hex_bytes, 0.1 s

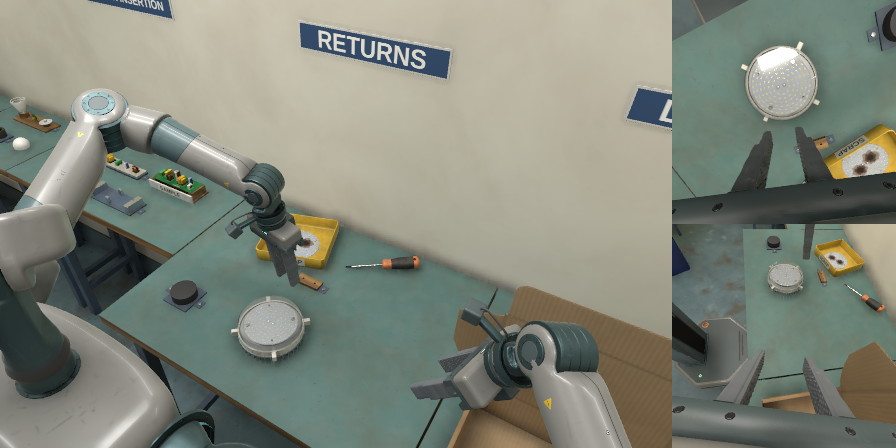R 149 696 463, -39 82 42, 73 0 68, 60. L -120 812 812, 12 99 4, -70 6 72, 36. Base. Camera 968, -1 63 78, 100 1 0

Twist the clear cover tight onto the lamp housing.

8008008008008008008757E28BD7B88537CB5BAB79800800800
